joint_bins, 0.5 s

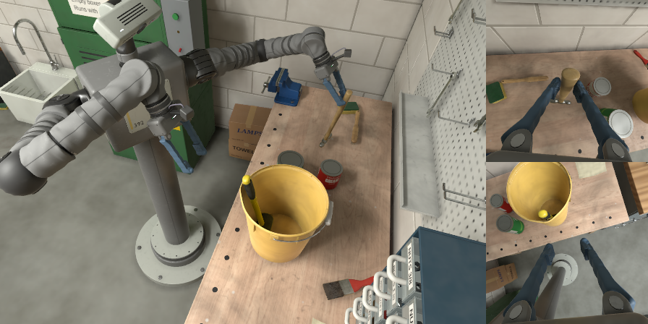R joints 109 27 -69 115 -125 119 21, 447 -15 392, 38 22 -90, 49 -87 0, 58. L joints -44 70 74 115 -142 102 -7, 413 653 282, 60 24 -76, 37 -93 0, 29. Camera 997 -255 1045, -53 39 -75, 58 81 1

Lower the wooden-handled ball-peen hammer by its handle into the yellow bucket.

126 127 130 128 125 131 127 118 134 161 152 124 132 168 119 38
